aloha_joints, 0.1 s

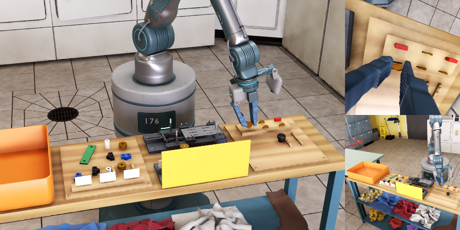R joints -33 26 116 17 35 11, 428 304 851, -3 18 -98, -14 97 18, 19. Torso joints 93. Base. Camera 1927 -116 1725, -87 9 -48, 10 99 0
[-0.573, 0.454, 2.017, 0.289, 0.610, 0.193, 0.21, 0.093, 0.000, 0.000, 0.000]

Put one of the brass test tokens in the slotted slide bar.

[-0.523, 0.403, 2.032, 0.278, 0.656, 0.159, 0.16, 0.093, 0.000, 0.000, 0.000]
